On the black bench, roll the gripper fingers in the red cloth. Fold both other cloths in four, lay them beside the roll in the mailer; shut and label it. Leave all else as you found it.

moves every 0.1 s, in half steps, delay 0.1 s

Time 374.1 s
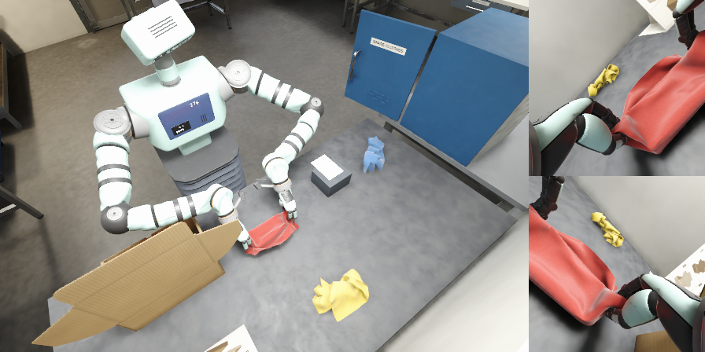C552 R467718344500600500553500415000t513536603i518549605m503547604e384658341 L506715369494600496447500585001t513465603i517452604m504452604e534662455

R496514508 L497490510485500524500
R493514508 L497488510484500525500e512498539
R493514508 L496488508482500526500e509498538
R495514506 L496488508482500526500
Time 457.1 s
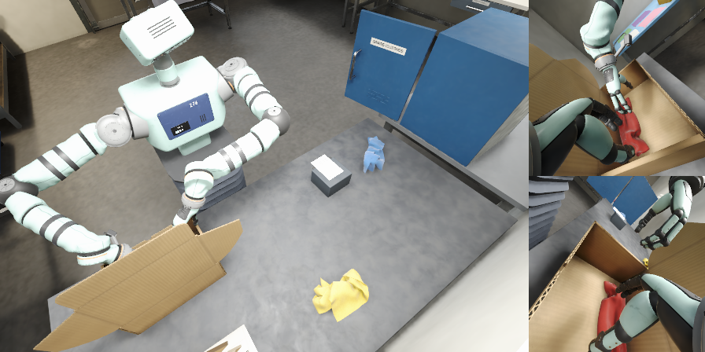C552 R397702322501600496600499510077t513495605i518584605m503585606e315636356 L427684342500600500563500578035t512484604i518437605m503437605e499635407

R484464499503534500500t500503500i500496500m500496500
R486462498503534500500t500504501i500495501m500499500
R486462498502534499500t500499499i500500499m500498500
R486464501502532499500t500502500i500497500m500495500
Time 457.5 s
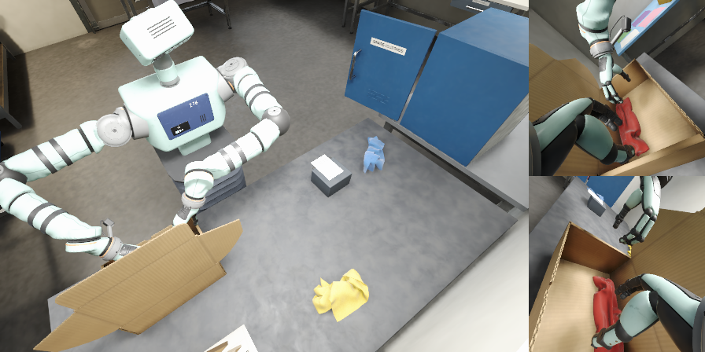C552 R394695321500600498599499483068t513500605i518580606m503582606e311627360 L427684342500600500563500578035t512484604i518437605m503437605e499635407

R486464501503532500500t500501499m500496499
R487466500504530499500t500502500i500496500m500495500
R490476500503522500500t500505500m500499500
R496484501500514500500t500501500i500500499m500498501
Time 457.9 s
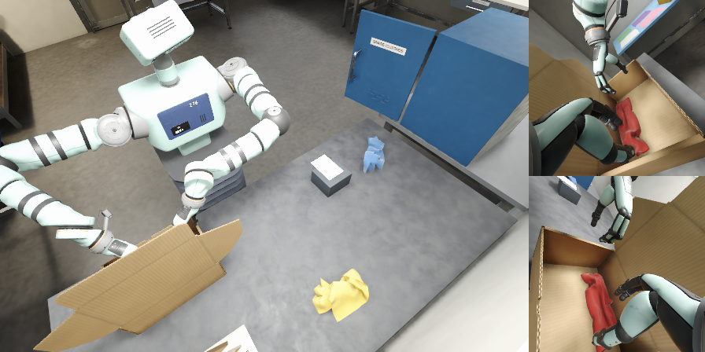C552 R391689321500600500593500462061t513503605i518576606m503576605e310620364 L427684342500600499563500578035t512484604i518437605m503437605e499635407

R498490501500506500500t500503500i500499500m500498500
Rt500499500m500499500
R500496503500500500500i500499500
hold
L504496505
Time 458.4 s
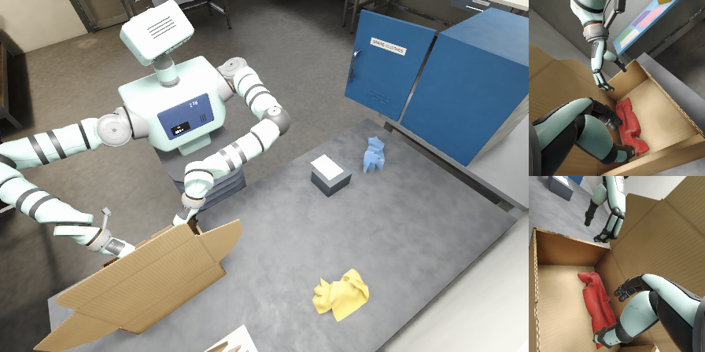C552 R390688321500600500591500459059t513504605i518575605m503575605e309620365 L427684342500600499563500578035t512484604i518437605m503437605e499635407

L512494509500498500500
L522494516500494500500
L542492528500488500500
L559490538500484500500
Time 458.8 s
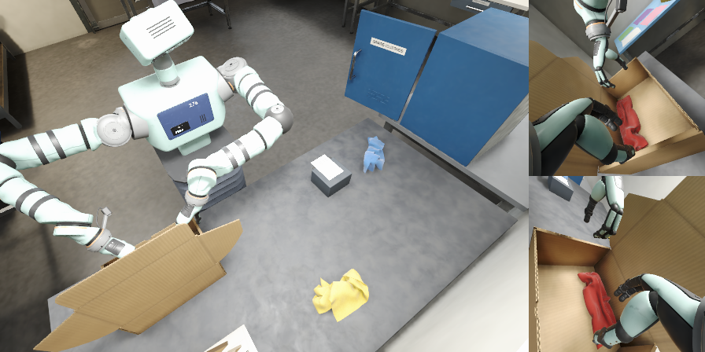C552 R390688321500600500591500459059t513503605i518575605m503575605e309620365 L432683345500600499559501581035t512484604i518437605m503437605e505634410

R502496503 L568488543500482500500
L572488545502482499500
L572490545502482499500
L571490544502482499500
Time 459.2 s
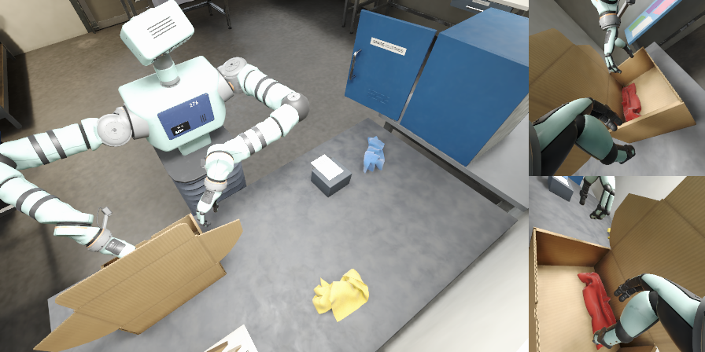C552 R390688321500600500591500459059t513503605i518575605m503575605e309620365 L448681354500600499547501588035t512484604i518437605m503437605e518631420

L576490537500480500500
L580492529498478501500t500501500i500499500m500499500
L586494520497478500500
L591496513496476501500i500498500m500498500
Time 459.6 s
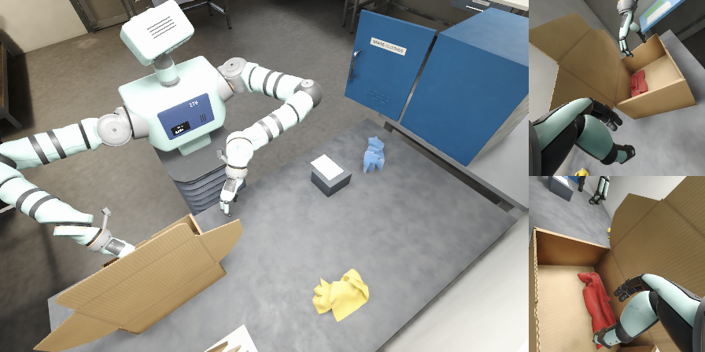C552 R390688321500600500591500459059t513503605i518575605m503575605e309620365 L465680360500600497533503595036t512485604i518437605m503437605e528629433

L591498511496474501500t500501500i500499500
L592498508494474499500t500502500i500499500
L592498505493474500500i500499500
L590498502493476500500m500499500
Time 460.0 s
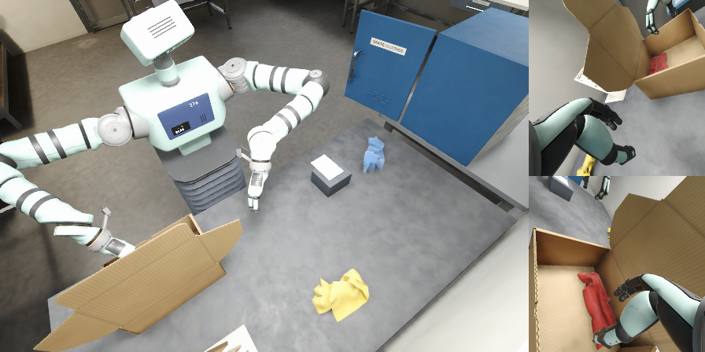C552 R390688321500600500591500459059t513503605i518575605m503575605e309620365 L486680362500600492513508599038t512486604i518435605m503435605e535630446

L584498491493476500500
L577500476493476500500
L570502456492478499500e498506494
L562502443493478498500
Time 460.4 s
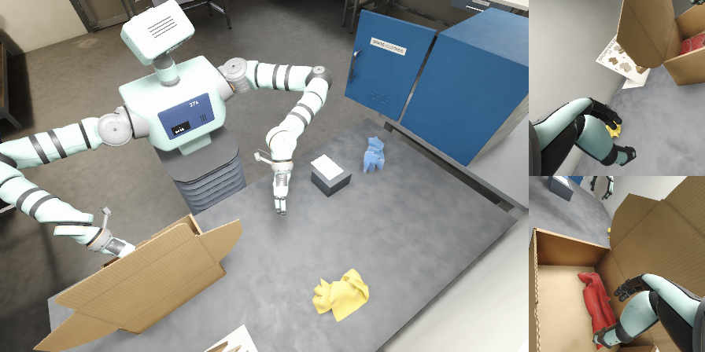C552 R391687321500600500591500459059t513503605i518575605m503575605e309620365 L503681356501599487496513599040t512487604i518435605m503434606e537631450

L559502435493478498500
L556504432490480497500
L553504434490480497500
L549502439492480499500
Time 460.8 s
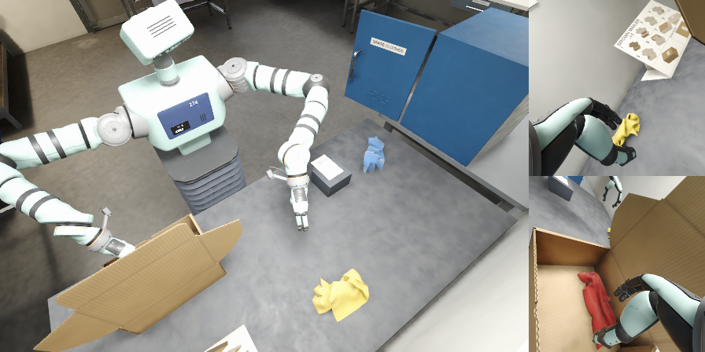C552 R390688321500600500591500459059t513503605i518575605m503575605e309620365 L516682341504598483480518596040t512487604i518435605m503434606e534635441

L537500456493486498500
L522500473496492498500
L509498488
L502496499497498500500
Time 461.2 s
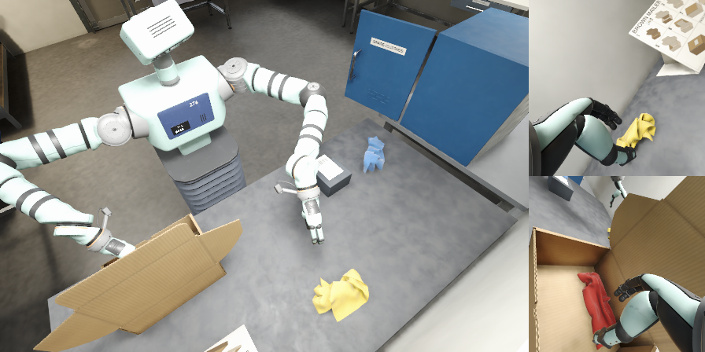C552 R390688321500600500591500459059t513503605i518575605m503575605e309619365 L522683334506598481473520594040t512487604i518435605m503434606e531636437

hold
hold
hold
R500496503e502504499 L500502500e499510496
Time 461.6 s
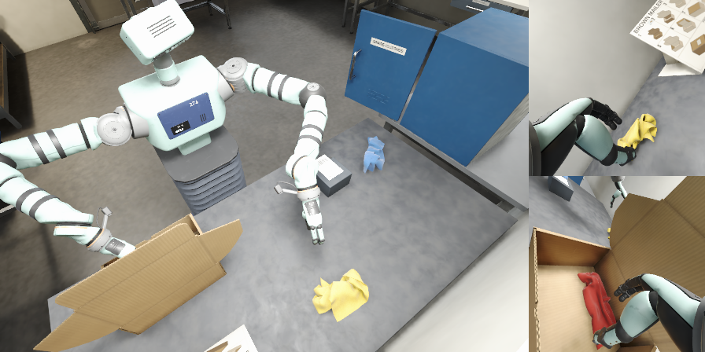C552 R390688321500600500591500459059t513503605i518575605m503575605e309619365 L522682333506598480473521594040t512487604i518435605m503434606e531637436

R500494503e501504502 L501510502e502528496
Re502508503 L500518503e503544498
Re501510504 L500522503e505550496
Re502510506 L500528503e505554496
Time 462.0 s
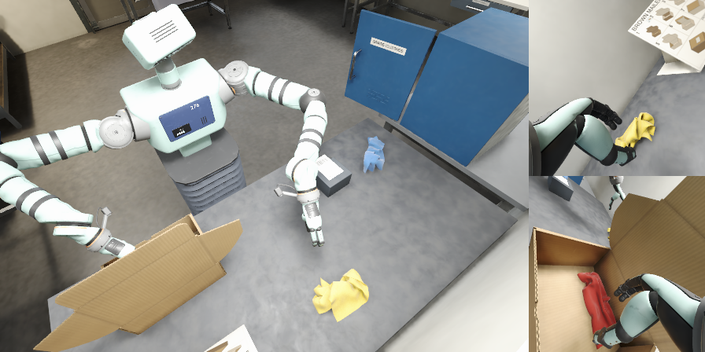C552 R390687321500600500591500459059t513503605i518575605m503575605e310620366 L522687333506598480473521594040t512487604i518435605m503434606e532645436

Re503512508 L500532503e506558495
R500494503e504514509 L502536503e509560496
Re506514511 L502536503e508562494
Re506514511 L500534503500500500500e508562494
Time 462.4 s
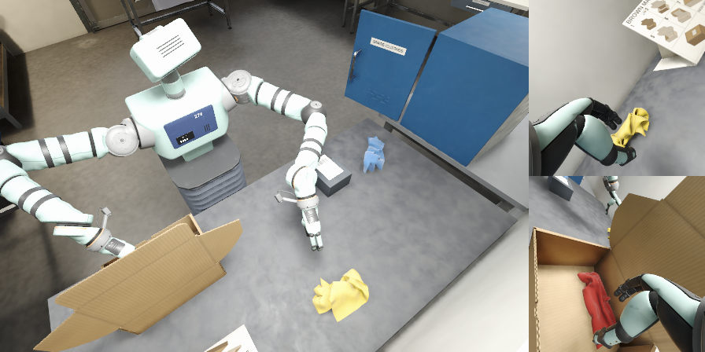C552 R390687321500600500591500459059t513503605i518575605m503575605e310623368 L523696333506598480473521594040t512487604i518435605m503434606e534658436

Re506516511 L500534503e508560494
R500496503e507518510 L500530503e508556494
R500496503e506516508 L500524503e505548494
R500498503e505514504 L500518503e504542495
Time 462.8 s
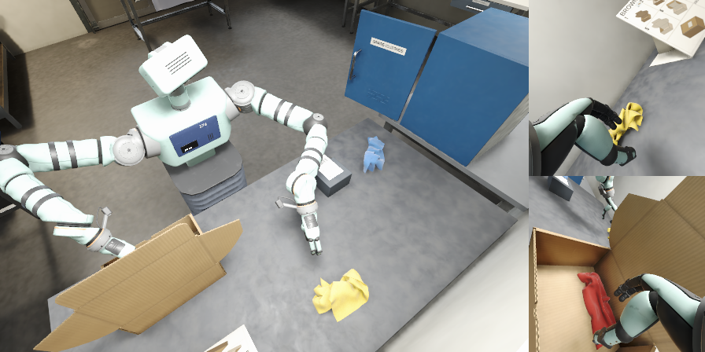C552 R390687321500600500591500459059t513503605i518575605m503575605e312625372 L523703333506598480473521594040t512487604i518435605m503434606e536670435

Re503512500 L498512504e502536496
R500500503 L498506504e499528496
L500498503e498516497
R498498504 Le496508498
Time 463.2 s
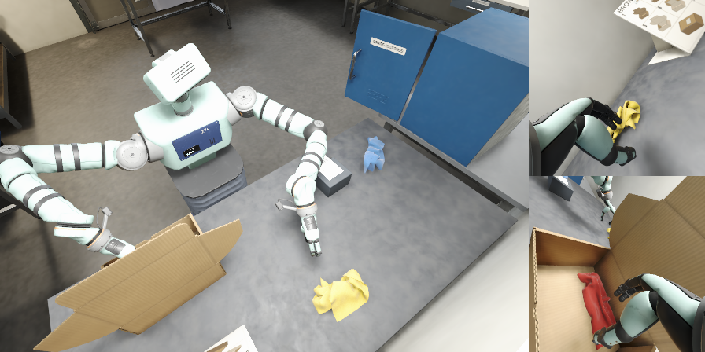C552 R391688321500600500591500459059t513503605i518575605m503575605e312627373 L522705333506598480473521594040t512487604i518435605m503434606e536676435

hold
hold
hold
R501498502 L500500500500504497500
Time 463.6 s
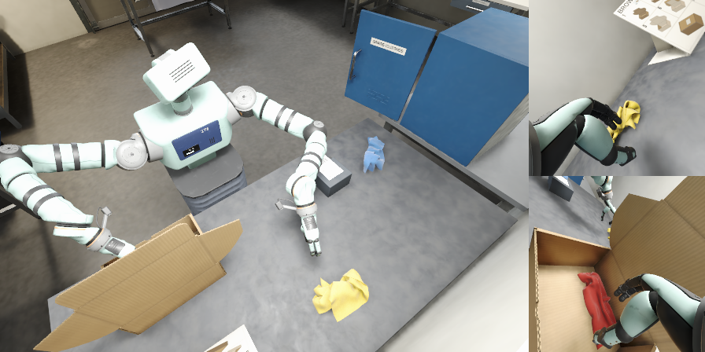C552 R390687321500600500591500459059t513503605i518575605m503575605e312626373 L522705333506598480473521594040t512487604i518435605m503434606e536676435

L502502499501510494500t500498500i500501500m500501500
L504504495502518493500t500499500
L504504489504524489500
L505506486505528486500t501495500i500503500m500502500
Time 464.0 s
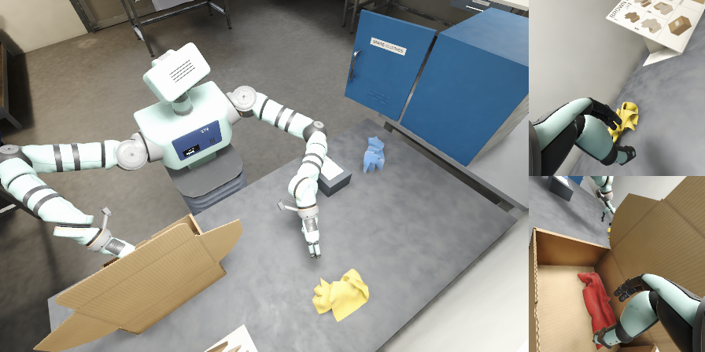C552 R390687321500600500591500459059t513503605i518575605m503575605e312627372 L523706331510598481486520597038t512486604i518435605m503435606e535676434

L505506486505528486500t501500500i500501500m500501500
L503506488503528488500t500495500i500503500m500502500
L503506488503530488500t500501500i500501500m500501500
L505508486505530486500t500496499i500503499m500502499
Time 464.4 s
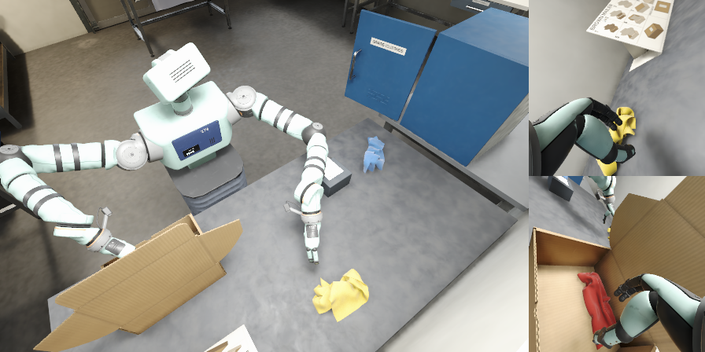C552 R390688321500600500591500459059t513503605i518575605m503575605e312627372 L524708328515597482510517598033t513483604i518438605m503437605e534675431

L505508486503530485500t500501500i500501500m500501500
L503506488503530485500t500499500m500501500
L504506489503528488500m500502500
L504508489503528488500t500496500i500502500m500501500
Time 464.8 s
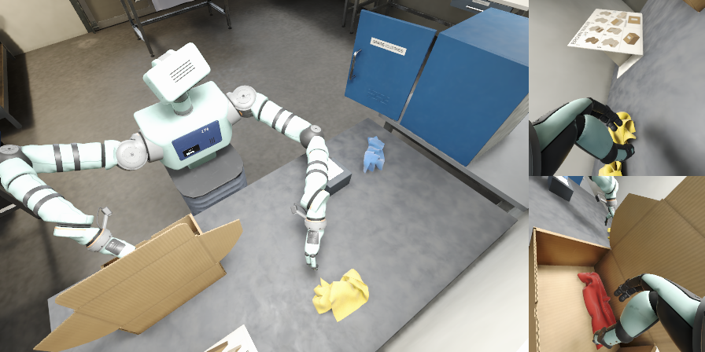C552 R390688321500600500591500459059t513503605i518575605m503575605e312627372 L525710324521596481534511593031t513482604i518439605m503438605e531675427

L503510488505530486500t500499500i500501500m500502500
L503514485502530486500t500496500i500503500
L505514484497528487500t499500500i500501500
L505516484495528486500m500501500
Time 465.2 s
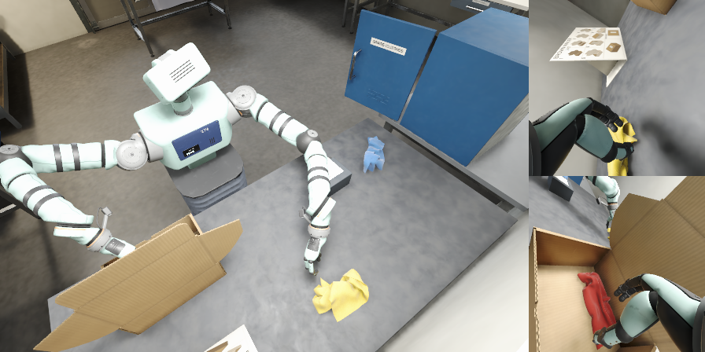C552 R390688321500600500591500459059t513503605i518575605m503575605e312627372 L526714320526594477555505584026t513479604i517441605m503440605e527676422

L503520485495530486500t500501500
L503520485495528486500m500501500
L503516485497526487500
L503510490498520491500
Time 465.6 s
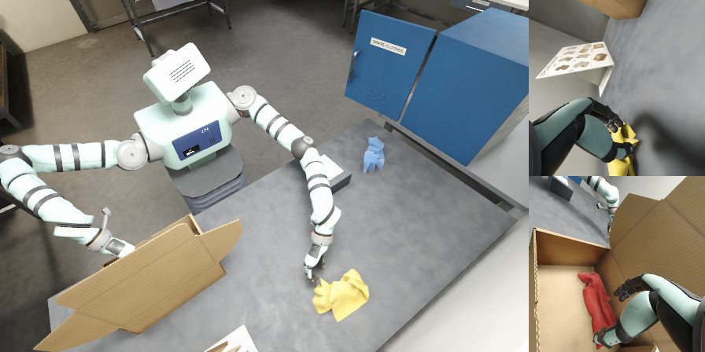C552 R390688321500600500591500459059t513503605i518575605m503575605e312627372 L527719316529590468572501570027t513480604i518441605m504441605e521679416

L500506497498512494500
L501502502
hold
hold
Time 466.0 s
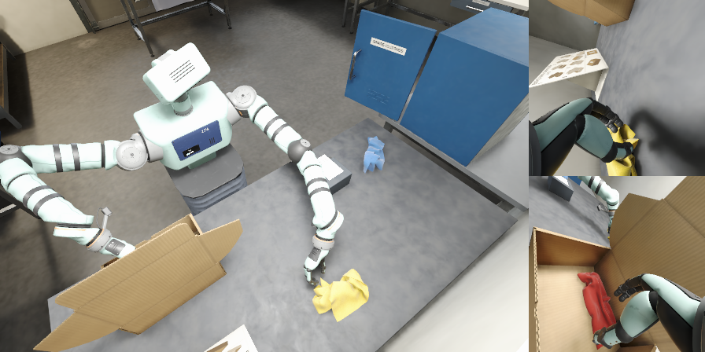C552 R390688321500600500591500459059t513503605i518575605m503575605e312626373 L528720315530589466576500566027t513480604i518441605m504441605e520679415

hold
L501500502
L503502500
L503506500
L504510499
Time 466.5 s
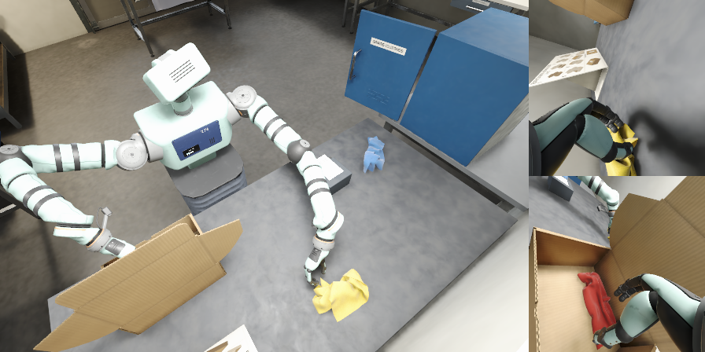C552 R390688321500600500591500459059t513503605i518575605m503575605e312627372 L528721314530589466576500566027t513480604i518441605m504441605e518679414

L506512498
L508512497
L508512497
L503510498
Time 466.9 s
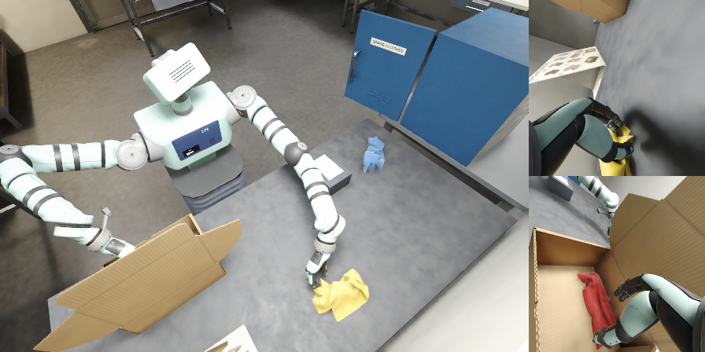C552 R390688321500600500591500459059t513503605i518575605m503575605e312627372 L530724313529589466576500566027t513480604i518441605m504441605e514679410

L503506500
L501504502
hold
hold
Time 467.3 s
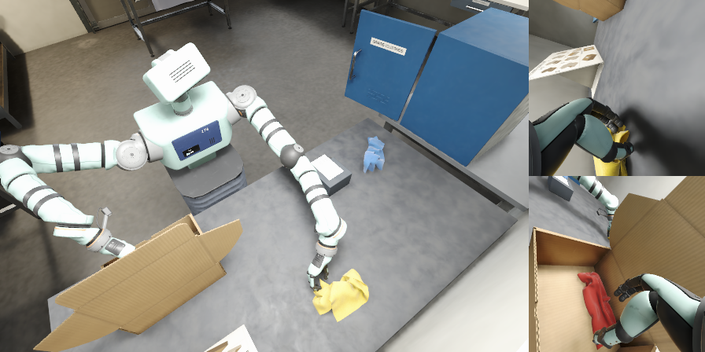C552 R390688321500600500591500459059t513503605i518575605m503575605e312627372 L530726312529589466575500566027t513480604i518441605m504441605e512678408

L499496506
hold
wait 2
L498496507
hold
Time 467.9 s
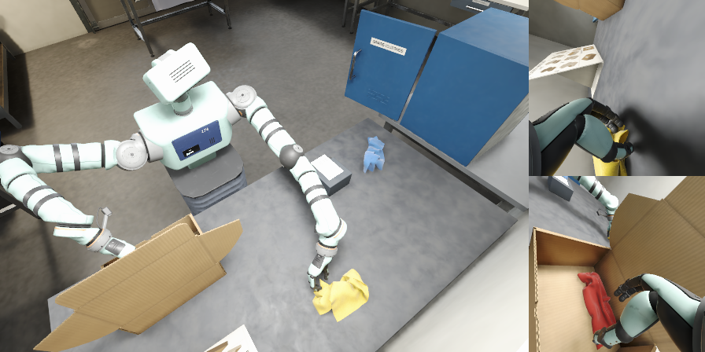C552 R390688321500600500591500459059t513503605i518575605m503575605e312627372 L530726312530589466575500566027t513480604i518441605m504441605e512678408

L498494507
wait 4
Lt500496499i500503499m500502499
Lt500498500i500502500m500502500
Li500501500m500501500
Lt500496500i500503500m500501500
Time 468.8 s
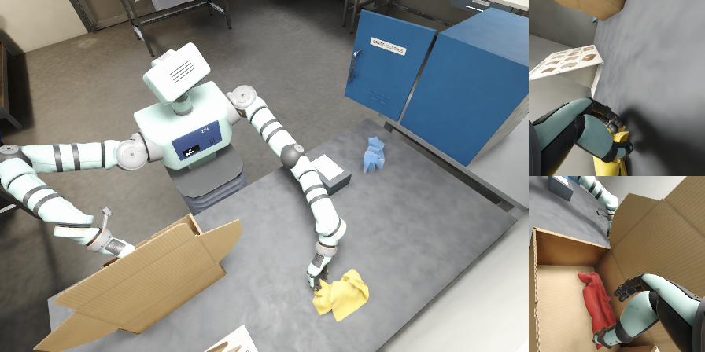C552 R390688321500600500591500459059t513503605i518575605m503575605e312627372 L530726312530589466575500566023t513478604i517443605m504443605e513679409

Lt500500501i500501500m500501500
Lt500498500i500501500
Lt500495499i500504500m500503500
Lt500498500i500502500m500503500
L498496504t500497500m500501500
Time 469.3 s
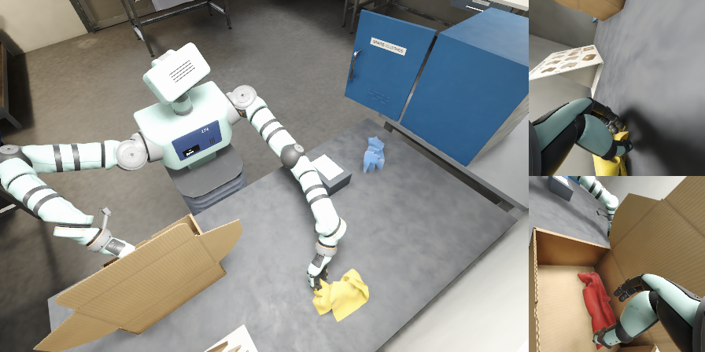C552 R390688321500600500591500459059t513503605i518575605m503575605e312627372 L530726312530589466575500566017t513475604i517446605m504445605e513679409

Lt500501500m500501500
Lt500498500i500502500
Lt500501500i500500501
hold
Li500499500
hold
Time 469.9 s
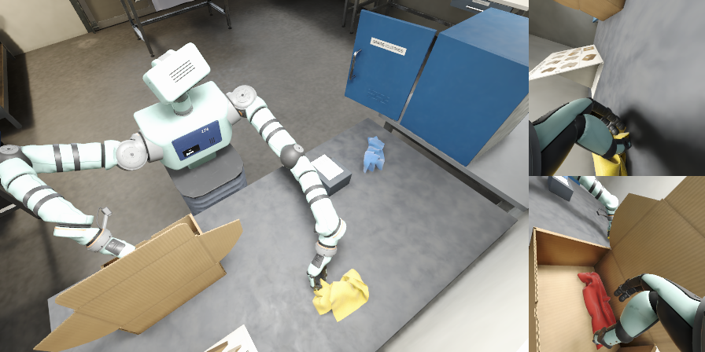C552 R390688321500600500591500459059t513503605i518575605m503575605e312627372 L530726312530589466575500566016t513475604i517447606m504446605e513678409

Li500503499
Lt500496499i500505499m500501500
Lt501492498i500507498m500502499
Lt500499500i500501500m500501500
Lt500501500
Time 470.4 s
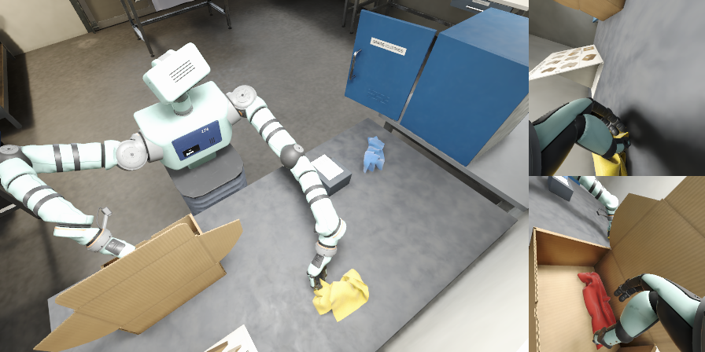C552 R390688321500600500591500459059t513503605i518575605m503575605e312627372 L530726312530589466575500566010t513471604i517451605m504447605e513678409

Lt500499500i500501500m500501500
Lt500494498i500504499m500502499
hold
Lt500495499i500503499m500502500
hold
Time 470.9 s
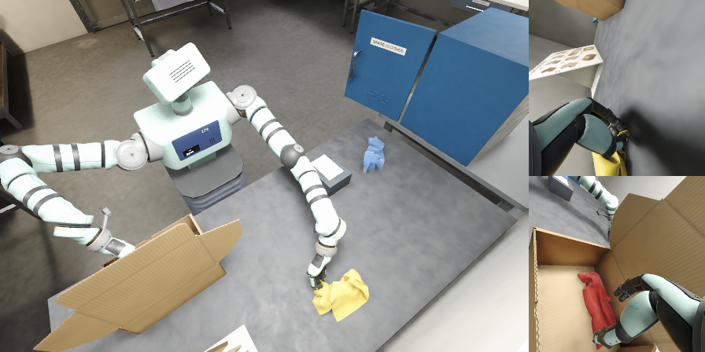C552 R390688321500600500591500459059t513503605i518575605m503575605e312627372 L530726312530589466575500566002t513467602i518454604m504449604e513678409

L498496504t500498500
Lt500497500i500502500m500502500
Lt500497499
Li500503499
Lt500496499i500504499m500502500
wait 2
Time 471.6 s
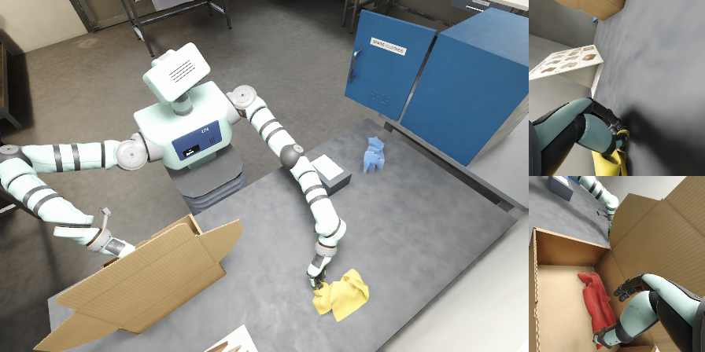C552 R390688321500600500591500459059t513503605i518575605m503575605e312627372 L530726312530589466575500566000t513465603i518455605m504452605e512678408

Li499504499
Lt501496499m500502500
Li499505498m500502499
Lt501495498
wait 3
L498494507
L497490510
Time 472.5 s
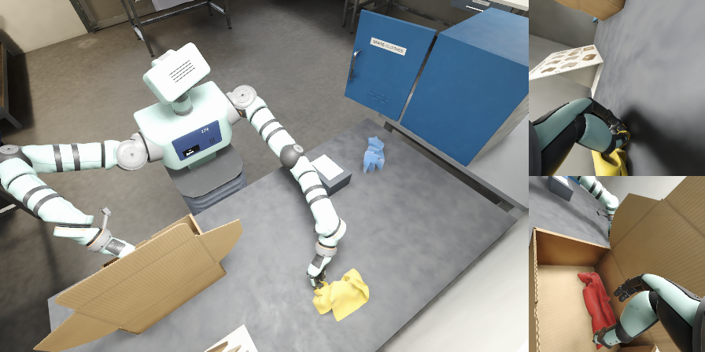C552 R390688321500600500591500459059t513503605i518575605m503575605e312627372 L530726312530589466575500566000t513465603i517455605m504454604e513678409

L498484514
L499478518
L497474520
L496472521
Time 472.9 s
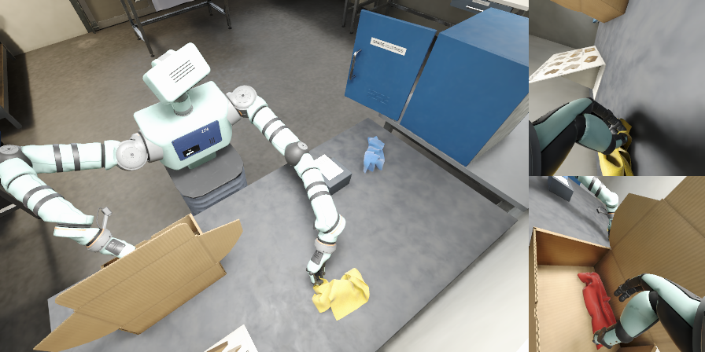C552 R390688321500600500591500459059t513503605i518575605m503575605e312627372 L529722314530589466575500566000t513465603i517455605m504454604e518679414

L496462521500498503500
L495452524498496504500e531484524
L494446525498494504500e533480527
L493442528499492506500
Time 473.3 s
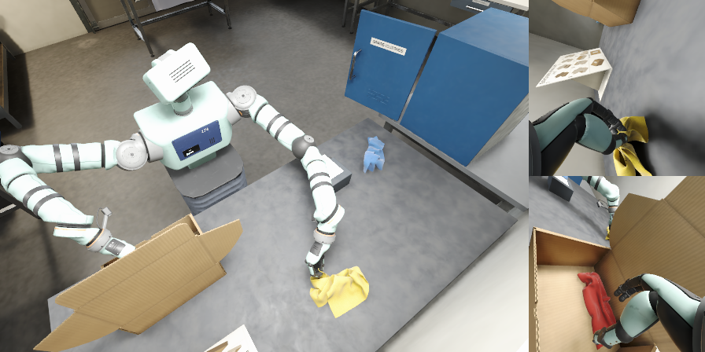C552 R390688321500600500591500459059t513503605i518575605m503575605e312627372 L528714318530589466574501568000t513465603i517455605m504454604e524678418

L493440528500492507500
L494440525499492506500
L494440525499492506500
L495440526500492507500
